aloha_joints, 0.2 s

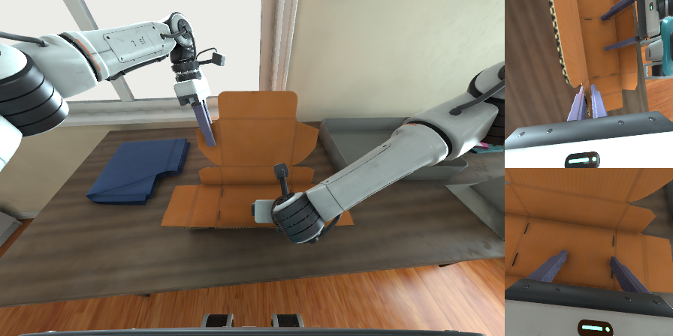R joints 102 18 -123 129 -132 76 -57, 414 -71 819, 55 0 -83, 0 -100 0, 108. L joints 103 13 -104 42 -57 100 -59, 554 123 965, -26 -18 -95, -96 0 27, 13. Torso joints 309. Base. Head 0 47. Camera 147 0 1278, 68 0 -73, 0 -100 0
[1.789, 0.228, -1.819, 0.737, -0.989, 1.748, -1.028, 0.10, 1.780, 0.313, -2.142, 2.255, -2.302, 1.323, -1.000, 0.84, 0.309, 0.000, 0.000, 0.000, -0.001, 0.820]

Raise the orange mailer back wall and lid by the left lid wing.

[1.791, 0.250, -1.822, 0.747, -1.001, 1.743, -1.043, 0.33, 1.753, 0.311, -2.160, 2.222, -2.305, 1.297, -1.004, 0.84, 0.308, 0.000, 0.000, 0.000, -0.004, 0.817]
